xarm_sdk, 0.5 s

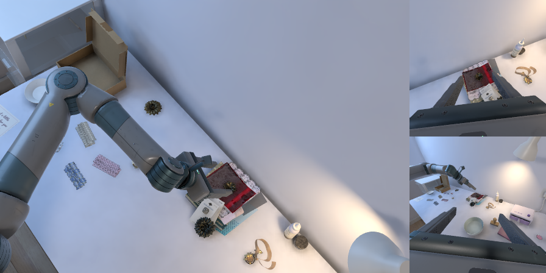R 588 -7 305, 7 91 -41, 96 -17 -23, 128. L 578 550 150, 57 33 -76, 50 -86 0, 87. Camera 486 98 1221, 3 48 -88, 99 8 8
right.set_servo_cartesian([587.6, -7.2, 304.7, -151.3, -62.0, 54.0])
right.set_gripper_position(850)
left.set_servo_cartesian([577.8, 550.3, 149.6, 179.7, -40.8, 30.5])
left.set_gripper_position(575)

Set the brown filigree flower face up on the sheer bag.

finish()
